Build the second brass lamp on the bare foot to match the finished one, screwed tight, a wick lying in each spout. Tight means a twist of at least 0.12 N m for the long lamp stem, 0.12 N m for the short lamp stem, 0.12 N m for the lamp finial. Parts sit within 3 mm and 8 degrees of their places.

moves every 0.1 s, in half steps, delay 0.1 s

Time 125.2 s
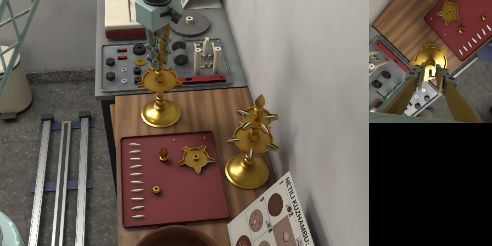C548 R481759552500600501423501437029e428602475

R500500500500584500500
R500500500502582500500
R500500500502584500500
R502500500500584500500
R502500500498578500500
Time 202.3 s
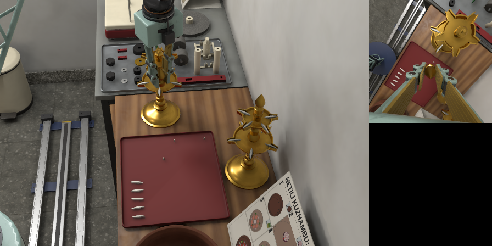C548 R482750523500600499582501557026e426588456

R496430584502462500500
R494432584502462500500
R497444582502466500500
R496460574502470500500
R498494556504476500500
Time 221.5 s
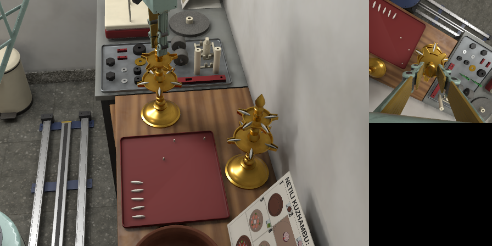C548 R481744552500600500449500586038e424596470

R500500500500470500500
hold
hold
R500500500500502500461
hold
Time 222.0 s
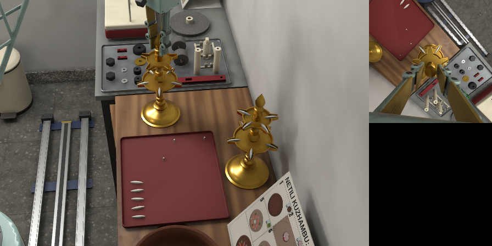C548 R481744552500600500432500573038e424596470

hold
hold
hold
hold
R500500500500518500500
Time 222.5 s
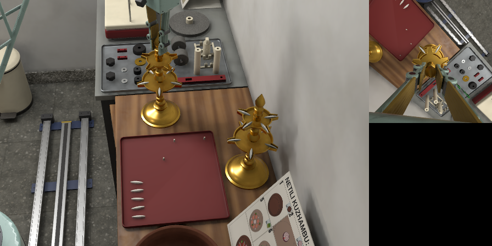C548 R481744552500600500432500574026e424596470

R500500500500550500500
R500500500500574500500
R500500500500582500500
R500500500500582500500
R500500500500582500500
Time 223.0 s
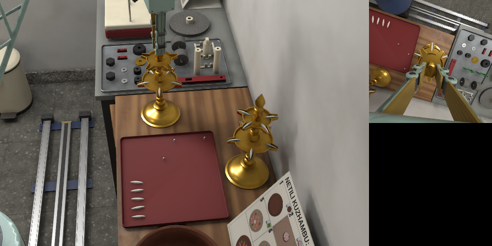C548 R481744552500600500481500598026e424596470

R500500500500582500500
R500500500500580500500
R500500502500580500500
R500500502500582500500
R500500502500582500500
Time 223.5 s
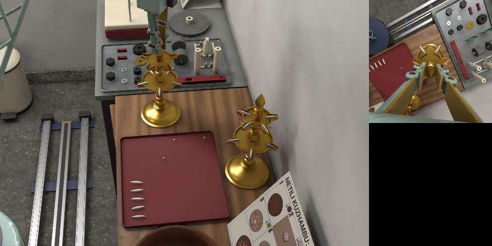C548 R481744552500600500548500588026e424596470

R500500502500582500500
R500500502500582500500
R500500502500582500500
R500500502500582500500
R500500502500582500500
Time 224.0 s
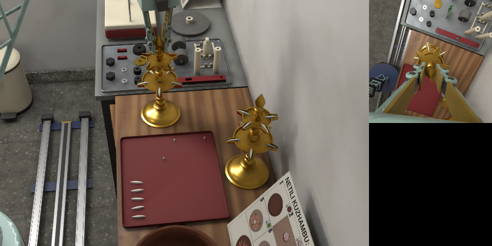C548 R481744552500600500596500530026e424596470

R500500502500582500500
R500500502500582500500
R500500502500580500500
R502500502500580500500
R502500502500582500500
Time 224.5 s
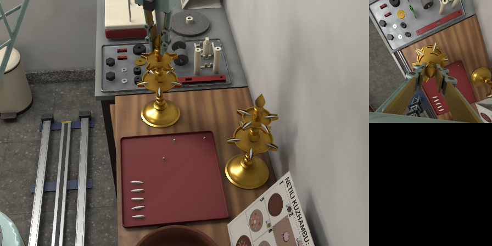C548 R481744552500600500586500448026e424596470

R502500502500582500500
R502500502500582500500
R502500502500582500500
R502498502500582500500
R502498500500582500500
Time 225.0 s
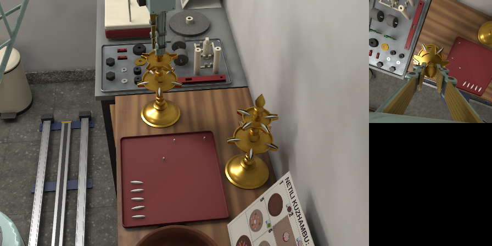C548 R480744552500600500525500403026e424596470

R502498500500580500500
R502498500500580500500
R502498500500582500500
R502498500500582500500
R502498500500582500500
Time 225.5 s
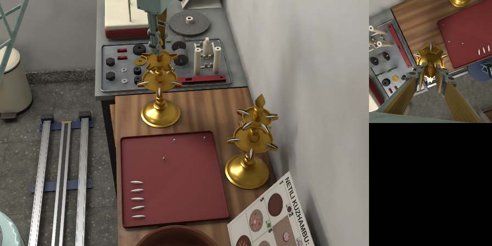C548 R480744552500600500451500413026e424596470

R502498500500582500500
R500498500500582500500
R500498500500582500500
R500498500500582500500
R502498500500580500500
